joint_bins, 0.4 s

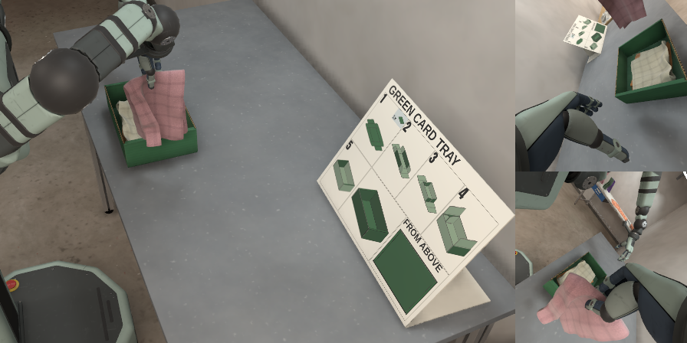R joints 144 36 57 113 26 -44 -80, 392 -47 270, 0 1 -100, -7 100 1, 0, tips 13 22 104, 17 33 102, 4 34 103, -10 38 102. L joints 167 31 -30 115 -21 -30 -73, 424 349 170, 1 1 -100, -70 71 0, 79, tips 13 6 104, 17 -85 105, 3 -85 105, -10 -86 102. Torso joints 679. Base. Camera 255 -1106 982, 25 69 -68, 95 -32 2

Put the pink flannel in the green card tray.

133 137 121 130 131 123 120 0 128 128 128 128 128 128 128 128 128 128 128 128 128 128 128 128 128 128 128 250 128 128 128 128 128 128 128 128 128 128 128 128 128 128 144 128
